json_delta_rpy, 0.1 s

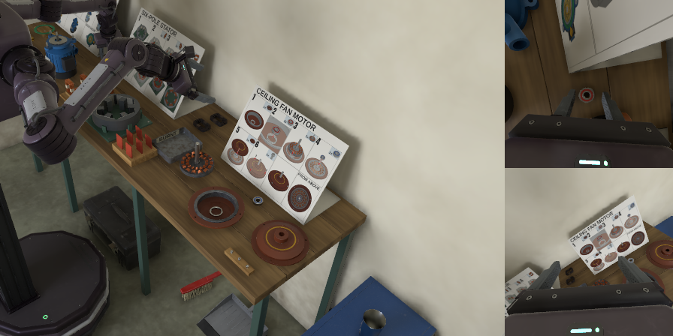R 465 -460 427, 81 -9 -57, -34 -88 -33, 110. L 642 433 28, 7 25 -96, 97 -24 0, 50. Base. Camera -348 -1451 1266, 54 51 -67, 74 -67 9

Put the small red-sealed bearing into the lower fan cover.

{"left": {"position": {"x": -0.8, "y": -0.1, "z": -2.6}, "rotation": {"roll": -0.1, "pitch": 0.2, "yaw": -0.1}}}
